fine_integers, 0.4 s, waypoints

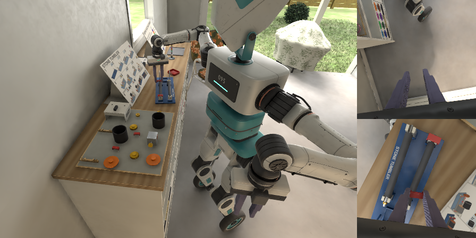R 228 -541 89, 0 0 -100, 99 -15 0, 31. L 339 430 177, 0 0 -100, -82 57 0, 32. Base. Camera 643 587 750, -35 -68 -64, -90 44 2
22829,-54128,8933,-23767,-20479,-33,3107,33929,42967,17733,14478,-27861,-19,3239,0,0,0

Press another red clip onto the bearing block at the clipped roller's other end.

19792,-58967,7958,-25905,-17656,73,2108,33906,42980,17727,14478,-27862,-25,3239,-9,2,-2
